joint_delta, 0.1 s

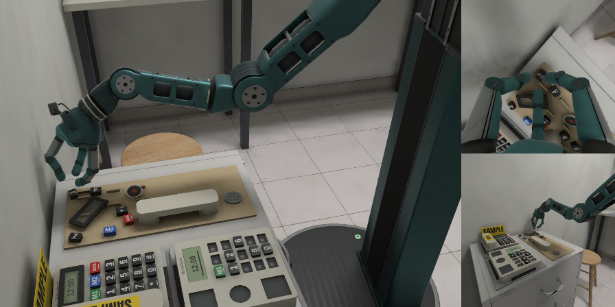R joints -4 39 64 22 -47 155, 718 93 62, 32 13 -94, -87 -36 -34, 28, tips 0 -22 153, 19 11 152, -19 11 152. Torso joints 556. Base. Camera 411 914 696, -4 -81 -58, -100 5 0

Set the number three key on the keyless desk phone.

R496508463500530496499t500500500i500500500m500500500
